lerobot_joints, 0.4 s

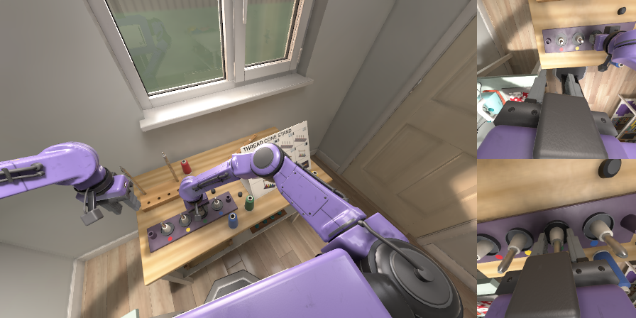R joints 87 -6 50 67 -58 -62 76, 476 50 46, 0 -1 -100, 18 -98 1, 40. L joints 155 42 27 123 -35 -74 62, 420 228 330, 0 0 -100, -9 -100 0, 40. Torso joints 829. Base. Camera 124 -24 782, 62 -21 -76, -31 -95 0
{"right_j1.pos": 87.3, "right_j2.pos": -6.2, "right_j3.pos": 49.9, "right_j4.pos": 67.2, "right_j5.pos": -58.4, "right_j6.pos": -61.9, "right_j7.pos": 76.0, "right_grip.pos": 42, "left_j1.pos": 154.8, "left_j2.pos": 42.0, "left_j3.pos": 26.5, "left_j4.pos": 122.6, "left_j5.pos": -34.8, "left_j6.pos": -74.0, "left_j7.pos": 61.6, "left_grip.pos": 42, "t1.pos": 829.2, "forward.pos": 0.0, "left.pos": 0.0, "turn_left.pos": 0.0}

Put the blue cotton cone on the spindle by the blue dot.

{"right_j1.pos": 92.1, "right_j2.pos": -4.8, "right_j3.pos": 50.9, "right_j4.pos": 71.9, "right_j5.pos": -56.2, "right_j6.pos": -63.4, "right_j7.pos": 77.6, "right_grip.pos": 42, "left_j1.pos": 154.9, "left_j2.pos": 42.0, "left_j3.pos": 26.5, "left_j4.pos": 122.7, "left_j5.pos": -34.8, "left_j6.pos": -74.0, "left_j7.pos": 61.7, "left_grip.pos": 42, "t1.pos": 829.3, "forward.pos": -0.1, "left.pos": 0.0, "turn_left.pos": 0.0}
